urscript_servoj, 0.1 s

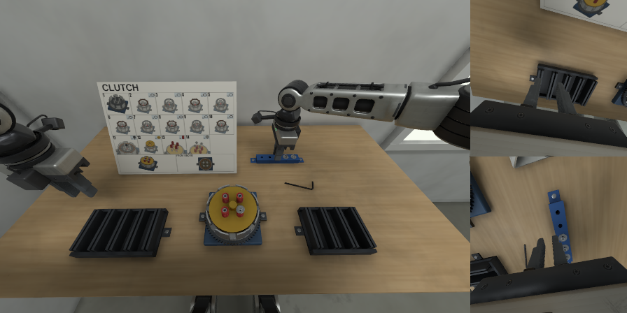R joints 90 31 -102 86 92 -78 -36, 494 -144 916, -1 0 -100, 100 0 -1, 16. L joints 22 90 -21 128 90 -91 38, 310 360 982, 0 0 -100, 0 -100 0, 30. Torso joints 434. Base. Head 0 47. Camera 120 0 1307, 68 0 -73, 0 -100 0
servoj([1.5740, 0.5492, -1.7819, 1.4945, 1.5994, -1.3666, -0.6256]) # right
rq_move(219) # right
servoj([0.3900, 1.5651, -0.3746, 2.2269, 1.5758, -1.5896, 0.6568]) # left
rq_move(185) # left
set_torso([0.434])
set_base([0.000, 0.000, 0.0000])
set_head([0.0016, 0.8206])

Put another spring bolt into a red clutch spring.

servoj([1.5459, 0.5249, -1.7907, 1.3691, 1.5934, -1.3419, -1.0376]) # right
servoj([0.3803, 1.5648, -0.3840, 2.2271, 1.5643, -1.5755, 0.6572]) # left
set_torso([0.439])
set_base([0.000, 0.000, 0.0001])
